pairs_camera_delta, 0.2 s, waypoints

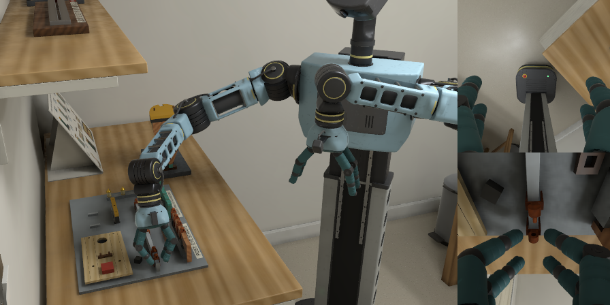R -183 267 1281, 12 99 7, 95 -14 29, 22, tips 18 -19 131, 19 19 131, -19 19 131, -19 -19 131. L 211 61 1101, 1 91 41, -90 -17 40, 112, tips 19 66 131, 19 -66 131, -19 -66 131, -19 66 131. Base. Camera 822, -1 -91 -41

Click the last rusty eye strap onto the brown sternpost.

R: position x=+0 y=+0 z=-1 grip=-8 thumb thumb_x=+0 thumb_y=+4 thumb_z=+1 index index_x=+0 index_y=-5 index_z=+0 middle middle_x=+0 middle_y=-5 middle_z=+0 ring ring_x=+0 ring_y=+5 ring_z=+0 | L: position x=+0 y=+0 z=+0 | base forward=+0 left=+0 turn_left=+0.0
